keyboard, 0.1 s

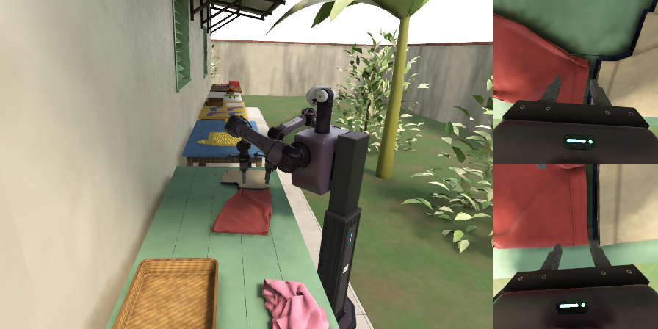R 142 724 1691, -11 99 -3, 1 3 100, 55. L 6 723 1690, 4 100 -3, 1 3 100, 56. Base. Camera 1625, 1 35 94, 100 -3 0

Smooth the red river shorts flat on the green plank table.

R> f9 w2 L> d1 f9 w2
